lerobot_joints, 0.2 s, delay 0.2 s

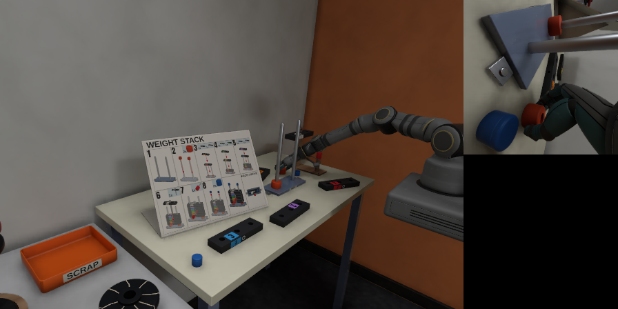R joints 31 81 36 54 28 23 -143, 706 -53 21, 61 -19 -77, 31 95 1, 36, tips 13 13 105, 18 61 105, 3 61 105. Torso joints 590. Base. Camera -38 1146 515, 64 -71 -30, -73 -68 5
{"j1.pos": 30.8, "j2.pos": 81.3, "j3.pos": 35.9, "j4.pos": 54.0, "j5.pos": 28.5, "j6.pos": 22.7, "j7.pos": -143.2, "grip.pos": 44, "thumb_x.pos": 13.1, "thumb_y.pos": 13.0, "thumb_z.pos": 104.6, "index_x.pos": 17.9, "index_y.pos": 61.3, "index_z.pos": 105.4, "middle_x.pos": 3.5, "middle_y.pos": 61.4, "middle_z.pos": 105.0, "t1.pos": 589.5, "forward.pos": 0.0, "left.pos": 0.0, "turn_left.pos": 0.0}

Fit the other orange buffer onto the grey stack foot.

{"j1.pos": 31.7, "j2.pos": 74.1, "j3.pos": 35.2, "j4.pos": 59.8, "j5.pos": 28.7, "j6.pos": 22.2, "j7.pos": -139.5, "grip.pos": 26, "thumb_x.pos": 14.0, "thumb_y.pos": 32.3, "thumb_z.pos": 100.7, "index_x.pos": 17.8, "index_y.pos": 48.2, "index_z.pos": 102.5, "middle_x.pos": 3.5, "middle_y.pos": 53.4, "middle_z.pos": 103.2, "t1.pos": 589.6, "forward.pos": 0.1, "left.pos": 0.1, "turn_left.pos": 0.0}
